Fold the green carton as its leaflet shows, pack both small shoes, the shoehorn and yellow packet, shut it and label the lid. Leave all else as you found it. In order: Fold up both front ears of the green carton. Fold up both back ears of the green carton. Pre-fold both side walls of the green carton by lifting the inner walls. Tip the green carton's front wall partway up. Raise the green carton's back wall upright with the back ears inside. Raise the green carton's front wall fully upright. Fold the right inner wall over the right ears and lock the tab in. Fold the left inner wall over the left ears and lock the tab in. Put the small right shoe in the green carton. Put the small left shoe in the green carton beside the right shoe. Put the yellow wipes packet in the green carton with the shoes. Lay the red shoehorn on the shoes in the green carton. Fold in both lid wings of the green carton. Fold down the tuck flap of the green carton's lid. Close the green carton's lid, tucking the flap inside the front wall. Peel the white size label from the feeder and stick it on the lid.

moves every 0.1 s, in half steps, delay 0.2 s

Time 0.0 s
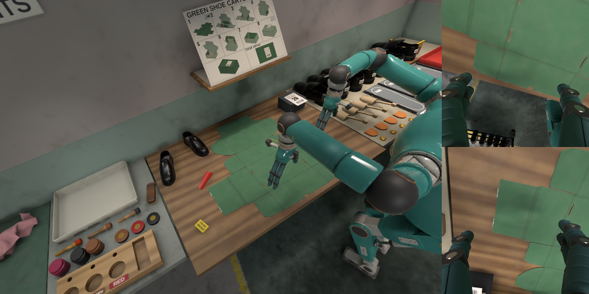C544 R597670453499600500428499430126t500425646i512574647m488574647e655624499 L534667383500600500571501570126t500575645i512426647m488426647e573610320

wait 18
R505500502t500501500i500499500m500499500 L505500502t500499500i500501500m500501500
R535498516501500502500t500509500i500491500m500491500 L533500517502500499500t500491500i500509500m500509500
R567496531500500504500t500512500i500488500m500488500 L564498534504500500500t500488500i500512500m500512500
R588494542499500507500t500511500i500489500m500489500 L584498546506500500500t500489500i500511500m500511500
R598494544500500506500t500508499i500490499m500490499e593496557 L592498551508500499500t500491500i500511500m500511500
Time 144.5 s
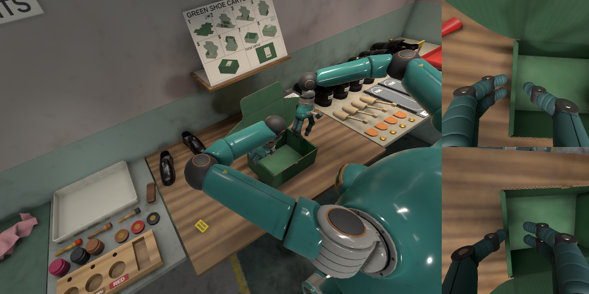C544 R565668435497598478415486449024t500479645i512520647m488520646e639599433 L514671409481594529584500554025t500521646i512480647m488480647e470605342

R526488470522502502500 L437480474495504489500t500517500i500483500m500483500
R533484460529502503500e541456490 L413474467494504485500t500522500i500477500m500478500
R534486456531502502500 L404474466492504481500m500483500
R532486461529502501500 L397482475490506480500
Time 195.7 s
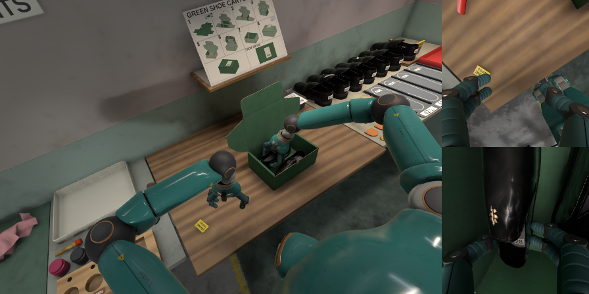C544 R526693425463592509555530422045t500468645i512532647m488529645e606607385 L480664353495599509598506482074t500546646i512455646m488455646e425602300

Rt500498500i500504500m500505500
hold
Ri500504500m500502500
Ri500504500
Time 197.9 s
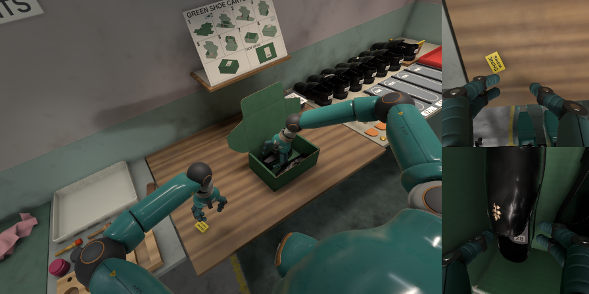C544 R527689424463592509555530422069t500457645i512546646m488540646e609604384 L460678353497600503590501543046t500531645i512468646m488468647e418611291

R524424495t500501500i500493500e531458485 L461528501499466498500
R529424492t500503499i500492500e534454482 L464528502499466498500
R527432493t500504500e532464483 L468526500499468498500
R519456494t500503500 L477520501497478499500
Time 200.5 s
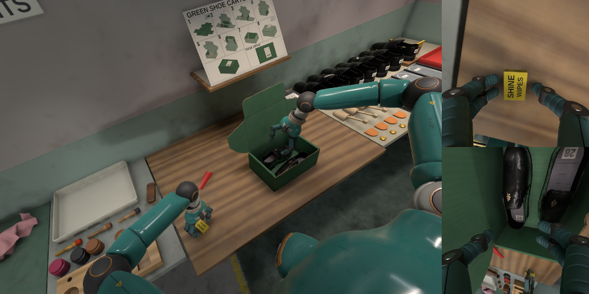C544 R535666421463592509555530422066t500458646i512542646m488540646e619593380 L449700352499600500567501574051t500534645i512467646m488467647e418622288

L500504500t500495500i500505500m500505500
L500500500
L499498498t500495500i500505500m500505500
Lt500495500i500505500m500505500
Lt500495500i500505500m500505500
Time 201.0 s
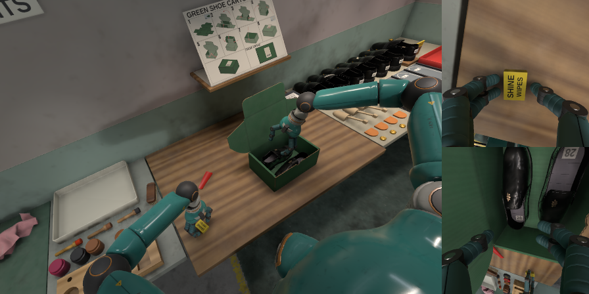C544 R534666421463592509555530422066t500458646i512542646m488540646e619593380 L449700352499600500567500574044t500530646i512469647m488471647e417622288

Lt500495500i500505500m500505500
Lt500495500i500505500m500505500
Lt500495500i500505500m500505500
Lt500499500i500501500m500501500
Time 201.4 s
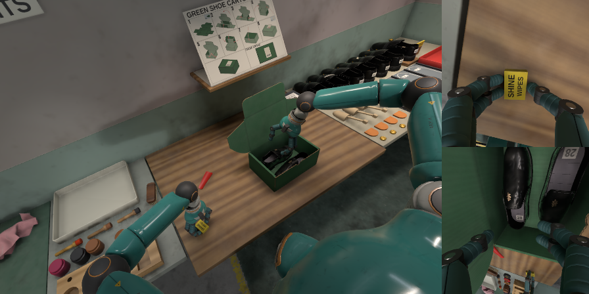C544 R534666421463592509555530422066t500458646i512542646m488540646e619593380 L449700352500600500567500574033t500525646i512475647m488476647e417622287

Lt500496498i500502499m500503499
Lt500494498i500504499m500504499
hold
Lt500494499i500505499m500505499
hold
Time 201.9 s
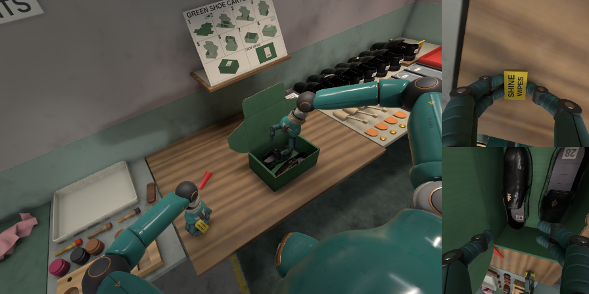C544 R534666421463592509555530422066t500458646i512542646m488540646e619593380 L448700352500600500567500574031t500524645i512476647m488477647e417622287

L500498500
L500488500
L501474502
L501458502
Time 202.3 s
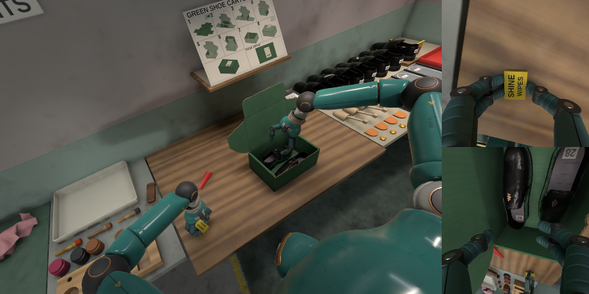C544 R534666421463592509555530422066t500458646i512542646m488540646e619593380 L449700352500600500567500574031t500524646i512476647m488477647e417621287

L500446500
L499446498
L500452500e497468497
L500472500
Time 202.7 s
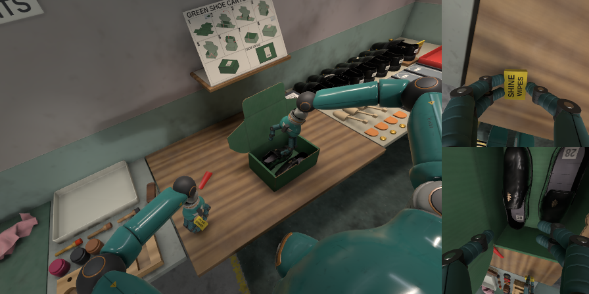C544 R534666421463592509555530422066t500458646i512542646m488540646e619593380 L448690353500600500567500574031t500524646i512476647m488477647e416616286

hold
hold
hold
R483478481 L508484494500488500500
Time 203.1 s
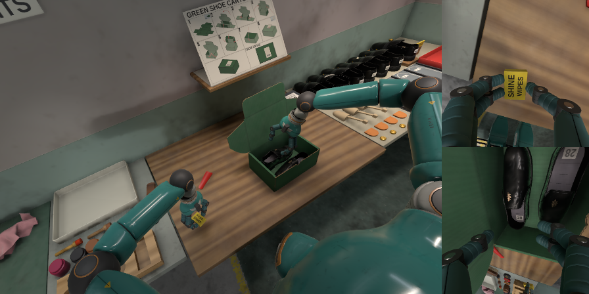C544 R534666421463592509555530422066t500458646i512542646m488540646e619593380 L449685352500600500567500574031t500524646i512476647m488477647e416613286

R468460464 L517468489500474500500
R463454457 L520458485500468500500
R469462461 L522458485500466500500
R482478477 L523458486500466500500
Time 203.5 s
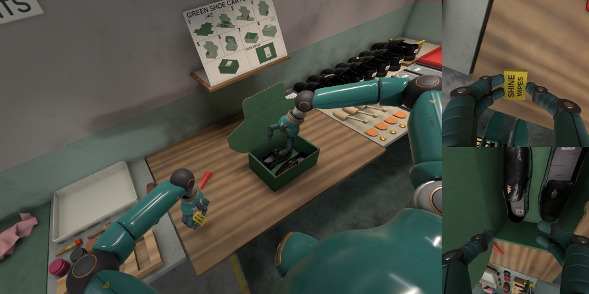C544 R530661417463592510555530422066t500458646i512542646m488540646e618590379 L451681351500600500558500582031t500524646i512476647m488477647e416611286

L523460486498466501500
R500500500 L524460486497466499500
L523458486500468500500
L521460487500470500500
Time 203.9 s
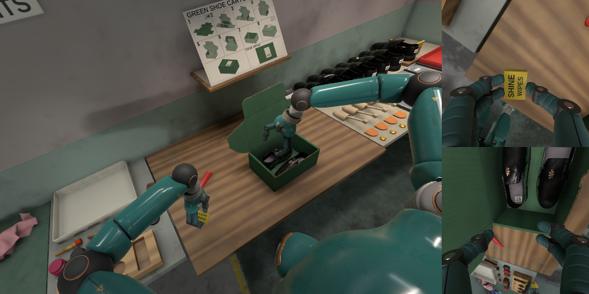C544 R527657412463592509555530422066t500458646i512542646m488540646e617588379 L456672348500600500535500594031t500524646i512476647m488477647e415606285

L517468489500474500500
L510482494500484500500
L504494498
L500500500
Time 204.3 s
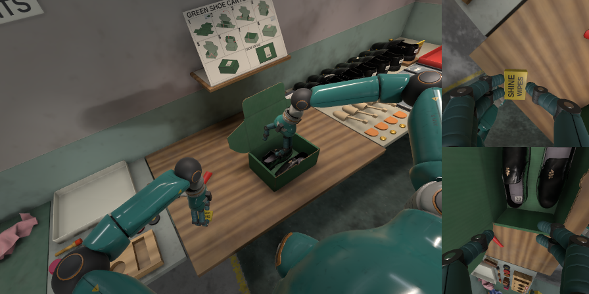C544 R527657412463592509555530422066t500458646i512542646m488540646e617588379 L460664345500600501515499599031t500524646i512476647m488477647e416603285

hold
hold
B501497498
B504493494
B506488489
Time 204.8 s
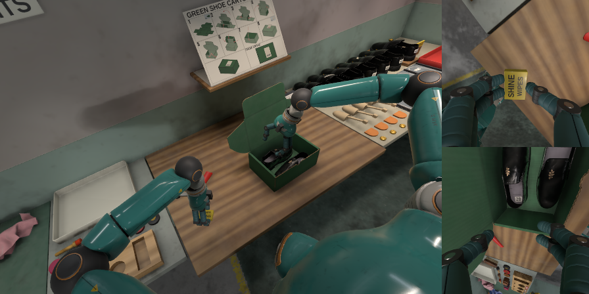C544 R527657412463592509555530422066t500458646i512542646m488540646e617588379 L460664345500600500514500599031t500524646i512476647m488477647e416603286

B508482484
B510477480
B512473477
B514470474
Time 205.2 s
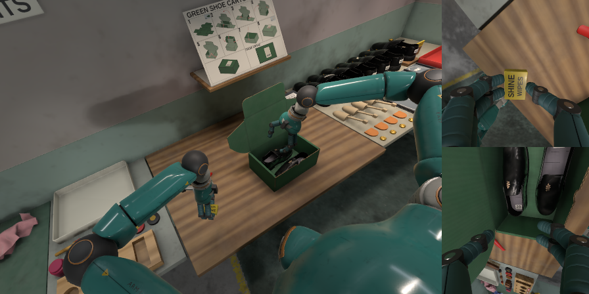C544 R536657418463592511552530420066t500458646i512542646m488540646e627588382 L467664354500600500518500598031t500524646i512476647m488477647e421603298

B515467472
B515465470
B516464468
B516462467
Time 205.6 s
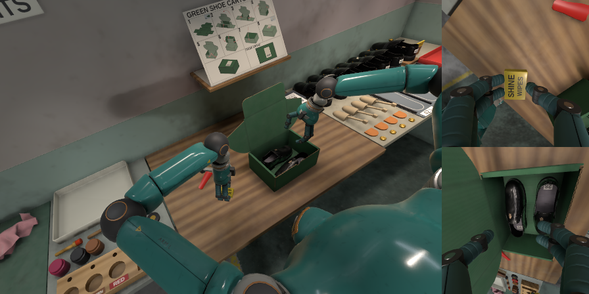C544 R557657430464592514546530416066t500458646i512542646m488540646e645588387 L483664371500600500526500597031t500524646i512476647m488477647e434603320

B516462467
B516463468
B516465469
B515468472
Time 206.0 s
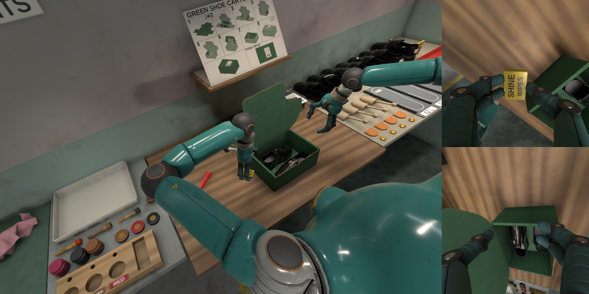C544 R584657442465592517537530412066t500458646i512542646m488540646e668588390 L505664391500600500535500594031t500524646i512476647m488477647e450603344

B513471474
B511474477
B510478481
B508482485
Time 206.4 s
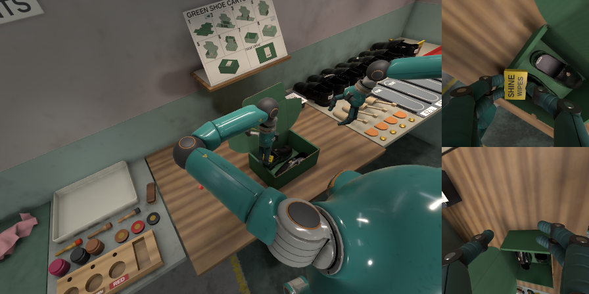C544 R608657450467592520530530409066t500458646i512542646m488540646e686588391 L524664406500600500543500590031t500524646i512476647m488477647e466603363

B506487489
B504493493
hold
hold
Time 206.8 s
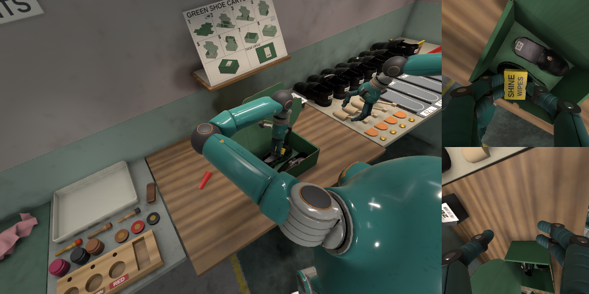C544 R620657453468592521526530408066t500458646i512542646m488540646e694588392 L535664412500600500547500588031t500524646i512476647m488477647e473603371

hold
hold
hold
L498530501500510500500
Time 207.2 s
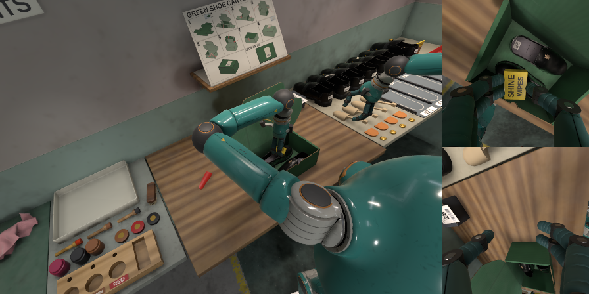C544 R620657453468592521526530408066t500458646i512542646m488540646e694588392 L535664412500600500547500588031t500524646i512476647m488477647e473603371

L496558500500522500500
L496572500500526500500
L496572502500526500500
L496572502500524500500
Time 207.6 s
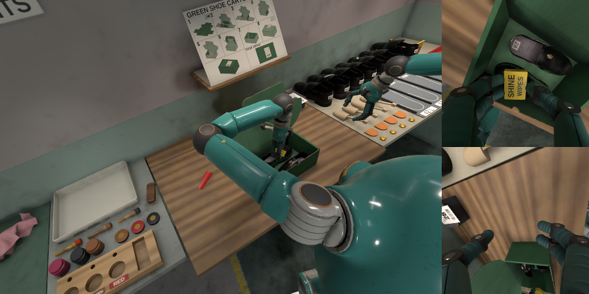C544 R620657453468592521526530408066t500458646i512542646m488540646e694588392 L534672413500600500556500583031t500524646i512476647m488477647e473608371

L496568502500518500500
L497556499500510500500
L500540500
L502522499
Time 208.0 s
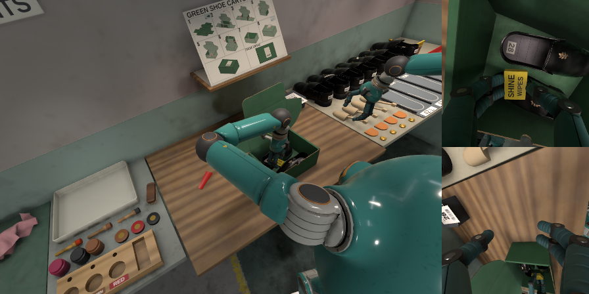C544 R620657453468592521526530408066t500458646i512542646m488540646e694588392 L533687413499600500568500574031t500524646i512476647m488477647e473616372

hold
L499508498
hold
Lt500497499i500505499m500505499
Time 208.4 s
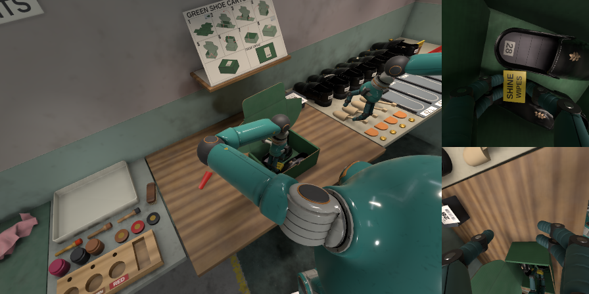C544 R621657453468592521526530408066t500458646i512542646m488540646e694588392 L534690413500600500568500573030t500523645i512475647m488476647e473617371

Lt500499500i500502500m500502500
Lt500501500i500499500m500499500
Lt500502500i500498500m500498500
Lt500503500i500496500m500496500
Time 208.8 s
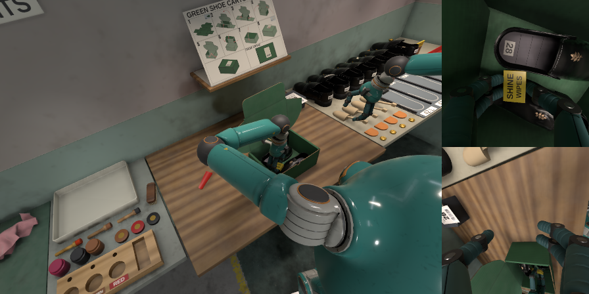C544 R620657453468592521526530408066t500458646i512542646m488540646e694588392 L534691413500600500568500573031t500523645i512475648m488476647e473617371

Lt500504500i500495500m500495500
Lt500506500i500497499m500494500
Lm500494500
Lm500497500
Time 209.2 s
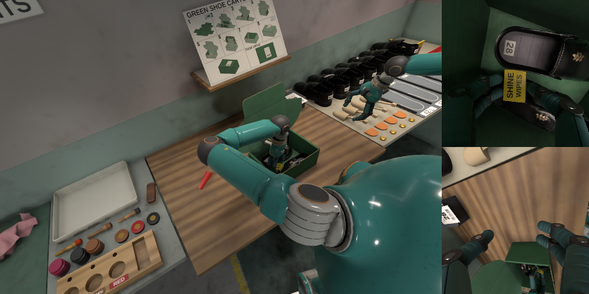C544 R620657453468592521526530408066t500458646i512542646m488540646e694588392 L534691413500600500568500573039t500527645i512471648m488472647e473617372

Lm500500499
Lm500501500
Lm500501500
Lm500501500
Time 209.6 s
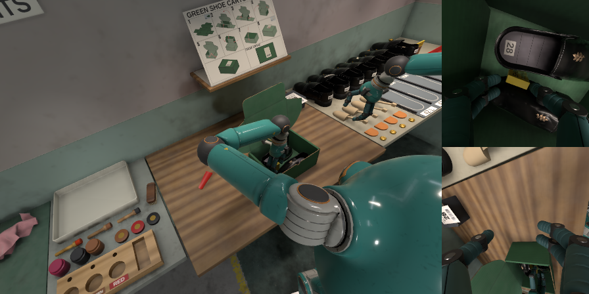C544 R620657453468592521526530408066t500458646i512542646m488540646e694588392 L534691413500600500568500573045t500531645i512470647m488469646e473617372

hold
hold
hold
hold
